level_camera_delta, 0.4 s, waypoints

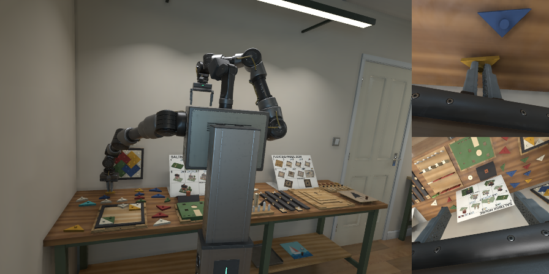R -31 -18 1299, 0 100 0, -98 0 -17, 110. L -607 605 1372, -2 99 14, -99 0 -13, 10. Base. Camera 1434, 1 14 99, 100 -8 0

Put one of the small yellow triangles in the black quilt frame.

R500500500 L511455488500530500490 B500500500
